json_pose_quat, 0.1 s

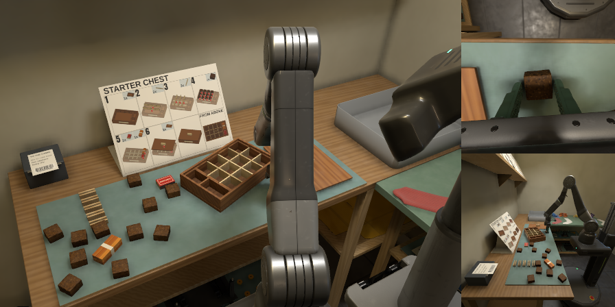R 429 -247 879, 0 0 -100, -9 100 0, 46. Base. Camera -312 363 1741, 69 -40 -60, -48 -88 2
{"arm": {"position": [0.429, -0.247, 0.879], "rotation": [0.001, -0.046, 0.999, 0.000], "gripper": 0.046}, "base": [0.000, 0.000, 0.000]}

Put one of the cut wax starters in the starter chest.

{"arm": {"gripper": 0.032}}
